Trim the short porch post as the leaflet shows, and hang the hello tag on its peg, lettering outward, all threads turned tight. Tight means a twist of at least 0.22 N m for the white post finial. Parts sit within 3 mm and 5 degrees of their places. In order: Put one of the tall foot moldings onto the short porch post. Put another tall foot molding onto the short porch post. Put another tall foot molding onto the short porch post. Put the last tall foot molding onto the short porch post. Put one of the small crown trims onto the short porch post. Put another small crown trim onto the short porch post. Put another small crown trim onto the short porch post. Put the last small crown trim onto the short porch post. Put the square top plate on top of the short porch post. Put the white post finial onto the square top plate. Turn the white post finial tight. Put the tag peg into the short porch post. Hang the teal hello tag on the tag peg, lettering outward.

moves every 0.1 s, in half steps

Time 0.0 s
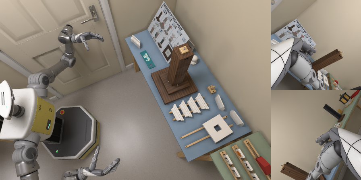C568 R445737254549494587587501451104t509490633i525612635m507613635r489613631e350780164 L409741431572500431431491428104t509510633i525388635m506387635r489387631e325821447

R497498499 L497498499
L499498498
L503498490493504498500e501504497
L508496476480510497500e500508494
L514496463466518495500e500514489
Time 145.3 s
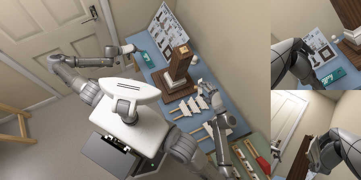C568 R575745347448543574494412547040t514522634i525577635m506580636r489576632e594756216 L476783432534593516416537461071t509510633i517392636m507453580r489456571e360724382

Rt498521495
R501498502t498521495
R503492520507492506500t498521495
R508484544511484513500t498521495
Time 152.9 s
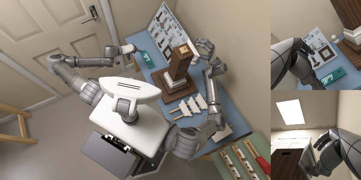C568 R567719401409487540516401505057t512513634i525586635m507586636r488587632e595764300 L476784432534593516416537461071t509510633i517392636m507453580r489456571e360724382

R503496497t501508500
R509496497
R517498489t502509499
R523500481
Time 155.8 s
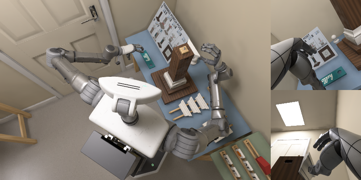C568 R575720392409487540517402505054t513516634i525586635m507586636r488587632e598764292 L476784432534593516416537461104t509510633i524392636m507388635r489387632e362715387

R528514496488508490500 L509524467501504504500t501491500i500504499m500508500r500508500
R545528494477516483500 L518540444500504506500t502490500i500506499m500510500r500510500
R556542490468522478500 L528550426501506508500t502490500i500506499m500510500r500510500
R558554483462526473500 L536552412503506509500t502490500i500506499m500511500r500510500
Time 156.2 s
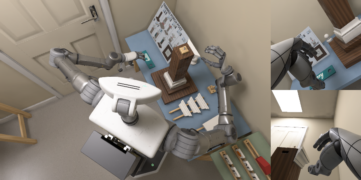C568 R585728392415508552505403523054t513516634i525586635m507586636r488587632e605760283 L481794420530594516413534464079t511496634i525399636m507401635r489400631e365719389

R551560477462526471500 L541548404503504509500t502490500i500508500m500511500r500510500
R542568470461526470500 L548540399503502508500t502491500i500510500m500511500r500510500
R536574463459526468500 L555534399505502507500t501496500i500510500m500505500r500505500e554560521
R527576458460528466500 L558530398505502509500t501497500i500505500m500504500r500505500
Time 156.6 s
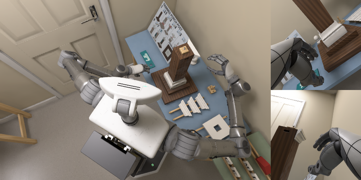C568 R594745386431542559491415551054t513516634i525586635m507586636r488587632e614752265 L491802399525595519411530467058t513486634i525412635m507412635r489410631e373730392

R521578452462526467500 L564524396505500507500t500502500i501500500m500501500
R517578447462526467500 L565518397503500508500t500496500i500502500m500502500
R514576444464526466500 L567514403505498507500t500501500i500501500e589590499
R513576442466526466500 L569512409504498505500t500498500e599590491
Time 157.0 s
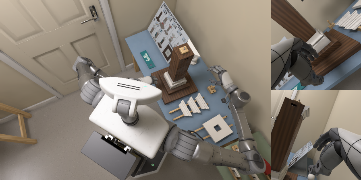C568 R599764375457572554486435575054t513516634i525586635m507586636r488587632e619739247 L505807378520595522410527467056t513485634i525413635m506414635r489413632e389749392

R514578439467526467500 L571510410504498505500i500501500e603590479
R518574438469526467500 L574508411505496507500e612588469
R522568437471526466500 L578506412505496507500e621582458
R522554445476524470500 L583506414506496504500e624574450
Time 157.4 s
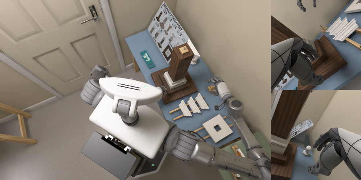C568 R604780362486590542489457589054t513516634i525586635m507586636r488587632e624723237 L521809359515596526409524465055t513484634i525414636m507414635r489413632e413768386

R518540457483520476500 L587504417506496504500e628564442
R510522475491510486500 L588506421506496504500e626552437
R503506490 L590506426504494505500e623538434
R499498498497500499500 L595508435506494504500e619526435
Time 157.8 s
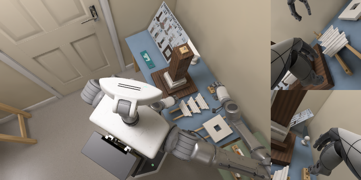C568 R607785357496593537492463592054t513516634i525586635m507586636r488587632e626714237 L541811343510595530410522462055t513484634i525414636m507414635r489413632e440780372

L598510443506496504500e615514436
R496498501500500500500 L598514453506496504500e609502443
R496498500 L598518464504496505500e610484457
L585518475504496505500e596472477
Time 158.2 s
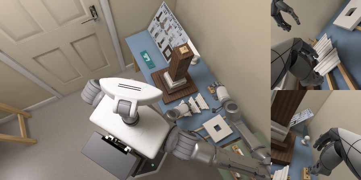C568 R607785357496593537492463592054t513516634i525586635m507586636r488587632e626713238 L562814334505594535410519460055t513484634i525414636m507414635r489413632e464780360

L564514487503498503500e577468495
L535508498e544478503
Le515490505
hold
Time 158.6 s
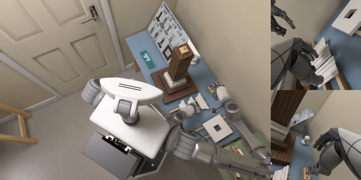C568 R607785357496593537492463592054t513516634i525586635m507586636r488587632e626713238 L569816333503593536411518459055t513484634i525414636m506414635r489413632e475776359

hold
hold
hold
R496498501
hold
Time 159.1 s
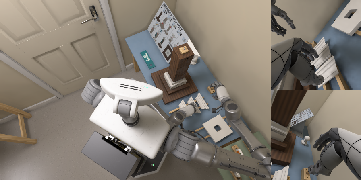C568 R607785357496593537492463592054t513516634i525586635m507586636r488587632e626713238 L569816333503593535410519460055t513484634i525414636m506414635r489413631e474776359

R494496502
R496498501
hold
hold
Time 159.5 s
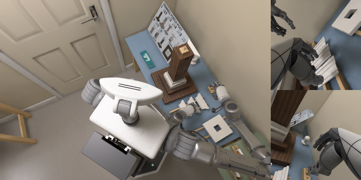C568 R607785358496593537492463592054t513516634i525586635m507586636r488587632e626713238 L569816333504593535410519460055t513484634i525414636m506414635r489413632e474776359

L495508504
L493518509
L492530514500498500500
L491540516
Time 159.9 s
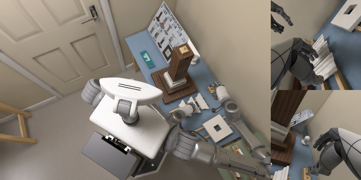C568 R607785358496593537492463592054t513516634i525586635m507586636r488587632e626713238 L568821335503593535411519459055t513484634i525414636m507414635r489413632e473776360

L490544514
L491538512e493502505
L492526507
L495516504
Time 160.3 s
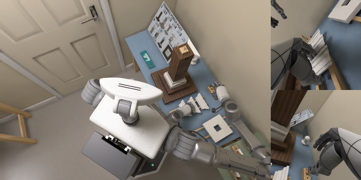C568 R607785358496593537492463592054t513516634i525586635m507586636r488587632e626713238 L566829338503593536411519459055t513484634i525414636m506414635r489413632e470777360

L496506501500500500500
L498500501
Lt500499500i500502500m500502500r500502500
Lt501495500i500505500m500505500r500505500
Lt501492500i500505500m500505500r500505500
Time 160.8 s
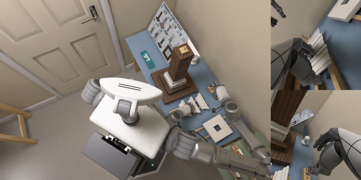C568 R607785357496593537492463592054t513516634i525586635m507586636r488587632e626713238 L566829338503593536411518459051t513483634i525416636m506416635r489415632e470777360

Lt501496500i500505500m500505500r500505500
Lt501496500i500505500m500505500r500505500
Lt500499500i500501500m500501500r500501500
Lt501491498i500504499m500501499r500501500
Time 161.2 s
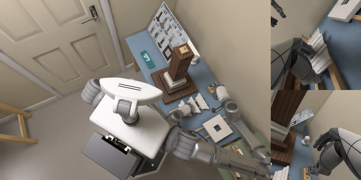C568 R607785357496593537492463592054t513516634i525586635m507586636r488587632e626713238 L566829338503593536411518459043t514480634i525421636m506420636r489420632e470777360

Lt501482497i499507499m500503499r500502499
Lt502478495i499511498m500505499r500504499
Lt501480496
Lt502479495i499513497m500508498
Lt501479495
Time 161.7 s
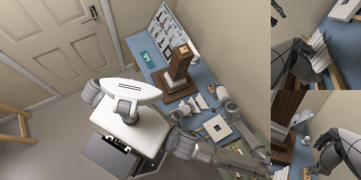C568 R607785357496593537492463592054t513516634i525586635m507586636r488587632e626713238 L566829338503593536411518459040t514477634i525421635m507420635r489419631e470777360

Lt501479495
Lt501478495m500507499
L497490499t501478495
L497478499t501478495
L496460501t501478495
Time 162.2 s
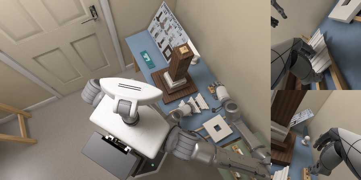C568 R607785357496593537492463592054t513516634i525586635m507586636r488587632e626713238 L566827338503593535411518459040t514478634i525422635m507421636r489420631e470777360

L492444503499502498500t501478495
L477432508498510494500t501478495e482488545
L458424518494518489500t501478495e456482572
L436420530489526483500t501478495i499511498e417476594
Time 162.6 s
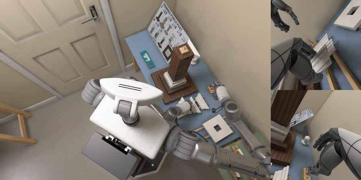C568 R607785357496593537492463592054t513516634i525586635m507586636r488587632e626713238 L562814339509594533409521465040t514478634i525422635m507421636r489420631e465775369

L419420540487532477500t501478495e386464608
L413420547486536473500t501478495e367448613
L416420550483536472500t501478495e357434604
L423424552483534472500t501478495e357424587
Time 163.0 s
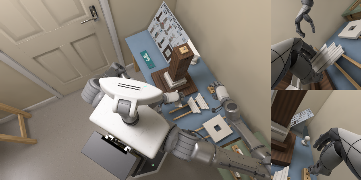C568 R607785358496593537492463592054t513516634i525586635m507586636r488587632e626713238 L546796348533593518408536485040t514478634i525422635m507421636r489420631e438765392

L429428551484530474500t501478495
L438432551485528476500t501478495
L443438549485526478500t501478495
L450442548485522478500t501479495
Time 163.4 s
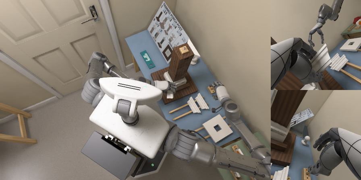C568 R607785357496593537492463592054t513516634i525586635m507586636r488587632e626713238 L534782358551586500414551499040t514478634i525422635m507421636r489420631e411750402

L454446549485520478500t501479495
L458450549487520477500t501479495
L461452551488520479500t501479495
L464450552488520479500t501479495
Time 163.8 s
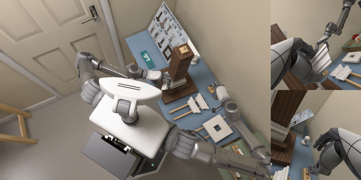C568 R607785358496593537492463592054t513516634i525586635m507586636r488587632e626714238 L527771367561578486422563505040t514478634i525422635m507421636r489420631e392743398

L464448554487518477500t501479495
L464448560484518474500t501479495
L467444566483520472500t501479495
L469438573485520469500t501479495
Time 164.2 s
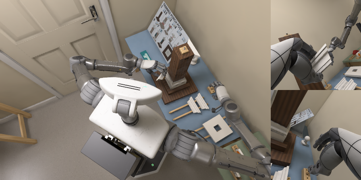C568 R607785358496593537492463592054t513516634i525586635m507586636r488587632e626714238 L519758380571562467437577509040t514478634i525422635m507421636r489420631e383745391

L472434581483522466500t501479495
R499498498 L479432587480524463500t501479495m499506498e538524510
L486430590479524461500t501479495
L498432592480524458500t501479495
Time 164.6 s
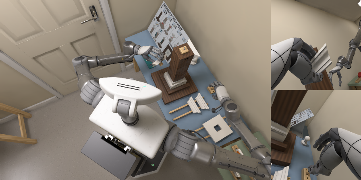C568 R607784358496593537492463592054t513516634i525586635m507586636r488587632e626713238 L515742397577537448461592506040t514478634i525422635m506421635r489420631e390749393

L510434592480522456500t501478495m500506498
L530442587480522456500t501478495
L547452576480522458500t501478495
L568466558481522460500t501478495
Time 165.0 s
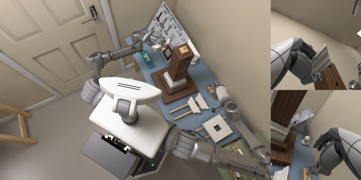C568 R607784358496593537492463593054t513516634i525586635m507586636r488587632e626713238 L519730413575508434488599498040t514478634i525422635m506421635r489420631e414752401

L582478538481520466500t500478495
L583490512485516476500t500478495
L574498492490510484500t500478495
L553500483495504491500t500478495
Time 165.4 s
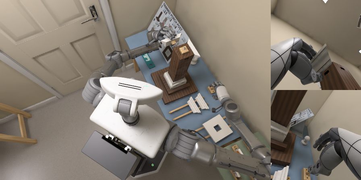C568 R607785358496593537492463593054t513516634i525586635m507586636r488587632e626713238 L537726419564483425510599486040t514478634i525422635m506421635r489420631e444753402

L530498483t500478495
L511500490t500478495
Lt500478495
Lt500478495
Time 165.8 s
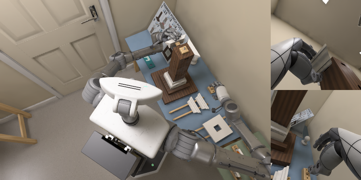C568 R607784357496593537492463592054t513516634i525586635m507586636r488587632e626713238 L541726416563481425511598485040t514478634i525422635m506421635r489420631e448754401

L497498499t500478495
Lt500478495
Lt500478495
Lt500478495
L495498498t500478495
Lt500478495
Lt500478495
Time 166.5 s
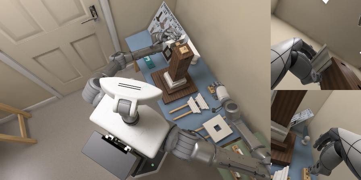C568 R607785357496593537492463592054t513516634i525586635m507586636r488587632e626713238 L541726416563482425511598485040t514478634i525422635m506421635r489420631e447754401

Lt500478495
Lt500478495
Lt499478495
L499496496503500501500t499478495
L500496494t499478495
L501498491503500503500t499478495
L502498489t499478495
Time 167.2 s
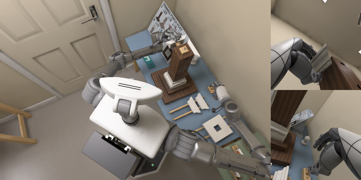C568 R607785357496593537492463592054t513516634i525586635m507586636r488587632e626713238 L542725415563484424509599487040t514478634i525422635m506421635r489420631e447754401

L502498489t499478495
L500498489t499478495
L501498491t499478495
Lt499478495
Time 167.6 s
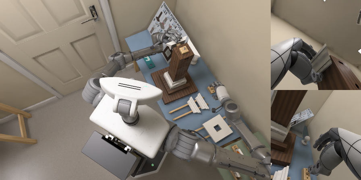C568 R607785357496593537492463592054t513516634i525586635m507586636r488587632e626713238 L543726413564484424509599487040t514478634i525422635m506421635r489420631e447754401

L499498496t499478495
Lt499478495
Lt499478495
Lt499478495
L497498497t499478495
L498498494t499478495
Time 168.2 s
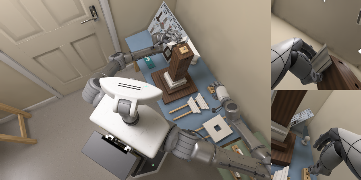C568 R607785357496593537492463592054t513516634i525586635m507586636r488587632e626713238 L543726413564484424509599487040t514478634i525422635m506421635r489420631e447754401

L499498492t499478495
L500498489t499478495
L500498489t499478495
L501498491t498478495
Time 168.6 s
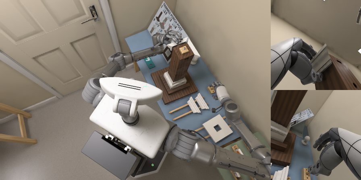C568 R607785357496593537492463592054t513516634i525586635m507586636r488587632e626713238 L544726411564484424509599487040t514478634i525422635m506421635r489420631e446755400

L500498494t499489498i500506499m500503499r500501500
Lt500499500i500501500m500501500r500501500
Lt500501500i500499500m500499500r500499500
hold
Lt500501500i500499500m500499500r500498500
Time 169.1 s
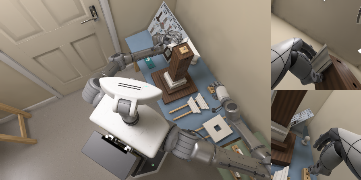C568 R607785358496593537492463592054t513516634i525586635m507586636r488587632e626713238 L544726411564484424509599487043t514479634i525420635m506419635r489419631e446755400

Li500499500m500499500
Lt499506500i500495500m500495500r500495500
Lt499507500i500494500m500494500
Lt499507500i500496500m500496500r500497500
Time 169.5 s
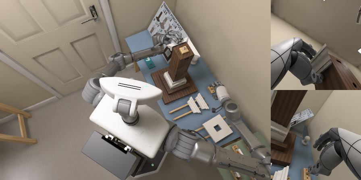C568 R607785357496593537492463592054t513516634i525586635m507586636r488587632e626713238 L544726411564485424509599487050t513482634i525415635m506415635r489414631e446755400

Lt499506500m500499500
L496498500m500501500
L493498505
L491494512
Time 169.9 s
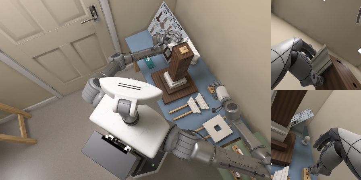C568 R607785357496593537492463592054t513516634i525586635m507586636r488587632e626713238 L543726411564485424509599487056t512487634i525414635m506414635r489414631e446755400

L491490516t500498500
L490484514t500497500
L493476509
L496472501
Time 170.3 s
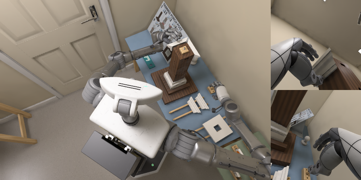C568 R607785357496593537492463592054t513516634i525586635m507586636r488587632e626713238 L542723414563484424509599487054t513485634i525414635m506414635r489414631e446753402

L497474497
L498482494
L500490489t500499500
L501496487
